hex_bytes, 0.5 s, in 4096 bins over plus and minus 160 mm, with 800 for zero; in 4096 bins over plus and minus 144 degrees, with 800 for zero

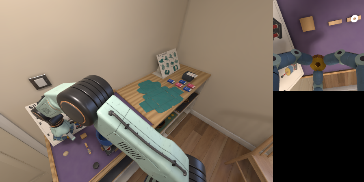R -405 610 299, 0 100 1, 1 1 -100, 23, tips 0 -20 132, 17 9 132, -17 9 132. Base. Camera 1571, 0 64 77, 100 0 0

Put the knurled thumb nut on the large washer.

E087E04877FF7FD6BFF1C8008008008008008008097F97F2800800800
